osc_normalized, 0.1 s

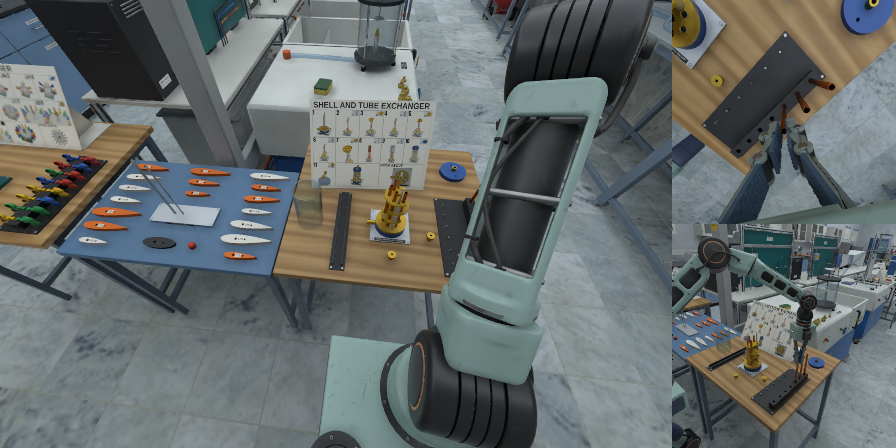R 538 -251 179, 0 1 -100, 87 -49 0, 8. Base. Camera -7 144 704, 58 7 -81, 12 -99 0

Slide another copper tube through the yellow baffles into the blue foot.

[0.000, 0.003, 0.085, 0.000, 0.000, 0.000, 1.00, 0.000, 0.000, 0.000]
